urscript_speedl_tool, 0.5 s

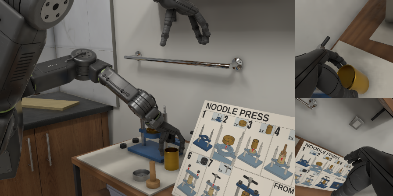R 82 54 842, 0 100 0, 95 0 30, 81, tips 13 -10 103, 18 89 104, 3 90 105, -11 90 102, -24 88 86. L 63 446 1133, 0 100 0, -92 0 -40, 58, tips 13 -5 104, 20 -75 105, 5 -75 105, -8 -33 55, -18 -33 50. Base. Camera 515, -1 22 98, 100 4 0

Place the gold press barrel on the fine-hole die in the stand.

speedl(in_tool([0.000, 0.000, 0.000, 0.00, 0.00, 0.00]), a=5) # right
rq_move(0) # right
set_thumb([0.000, 0.000, 0.000]) # right
set_index([0.000, 0.000, 0.000]) # right
set_middle([0.000, 0.000, 0.000]) # right
set_ring([0.000, 0.000, 0.000]) # right
set_little([0.000, 0.000, 0.000]) # right
speedl(in_tool([0.000, 0.000, 0.002, 0.00, 0.00, 0.00]), a=5) # left
rq_move(155) # left
set_thumb([0.001, -0.023, -0.002]) # left
set_index([-0.001, 0.016, -0.001]) # left
set_middle([0.000, 0.015, 0.000]) # left
set_ring([0.000, -0.001, -0.002]) # left
set_little([0.000, 0.000, -0.002]) # left
set_base([0.000, 0.000, 0.000])
